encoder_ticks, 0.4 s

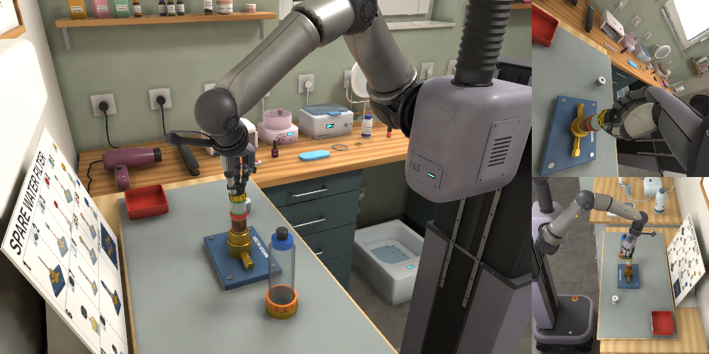R joints 142 -12 9 84 -18 -87 147, 463 -126 188, 0 0 -100, -62 -78 0, 25, tips 13 20 105, 20 57 106, 6 58 106, -8 34 55. Torso joints 791. Base. Camera 652 501 533, -33 -83 -45, -93 37 -1
3667,1911,2147,3008,1844,1059,3724,25,13,20,105,20,57,106,6,58,106,-8,34,55,791,0,0,2048

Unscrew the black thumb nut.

3791,1931,2224,3214,1628,1299,3494,6,14,40,98,19,49,103,5,48,101,-8,34,53,790,0,0,2048
